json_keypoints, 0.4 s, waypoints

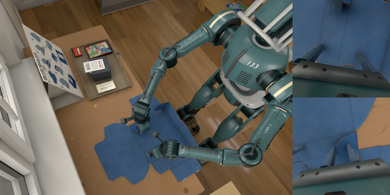R 586 -44 32, -1 1 -100, 1 -100 -1, 36. L 551 89 18, 0 -37 -93, -100 0 0, 109. Base. Camera 865 383 1156, -30 -44 -85, -87 48 6
{"right": {"points": [586.4, -44.4, 151.7, 585.4, -16.0, 31.9, 585.7, -71.5, 31.6]}, "left": {"points": [551.2, 134.3, 128.8, 486.8, 89.1, 17.5, 616.0, 89.5, 17.6]}, "base": [0.0, 0.0, 0.000]}

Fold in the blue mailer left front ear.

{"right": {"points": [594.5, -86.1, 174.0, 587.7, -60.2, 54.6, 587.9, -108.6, 53.9]}, "left": {"points": [550.0, 132.4, 118.0, 485.5, 87.6, 6.3, 615.5, 87.8, 6.9]}}
